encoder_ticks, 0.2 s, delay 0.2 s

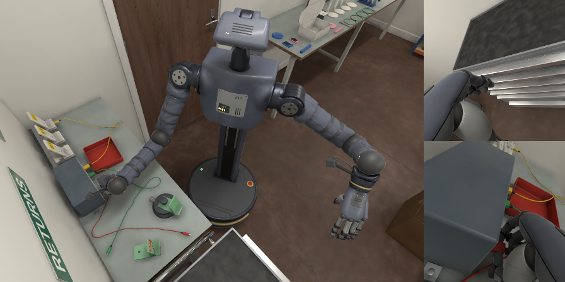R joints 24 13 4 76 -34 -106 112, 506 -472 35, 16 -19 -97, -58 -82 6, 0, tips 13 40 102, 18 65 107, 7 45 63, -10 43 55, -22 42 51. L joints 1 64 31 119 68 -93 14, 429 457 323, 0 0 -100, -100 0 0, 96, tips 15 12 123, 21 -106 124, 4 -106 125, -13 -107 122, -28 -104 102. Torso joints 759. Base. Camera 839 125 1107, -59 -16 -79, -31 95 4
2323,2193,2097,2907,1665,846,3317,0,13,40,102,18,65,107,7,45,63,-10,43,55,-22,42,51,2063,2778,2398,3397,2824,986,2203,96,15,12,123,21,-106,124,4,-106,125,-13,-107,122,-28,-104,102,759,0,0,2048

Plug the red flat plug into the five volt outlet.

2348,2189,2093,2873,1661,854,3324,0,21,62,86,25,33,86,7,45,63,-10,43,56,-22,42,51,2069,2784,2385,3392,2824,992,2206,96,15,12,123,21,-106,124,4,-106,125,-13,-107,122,-28,-104,102,759,0,0,2048
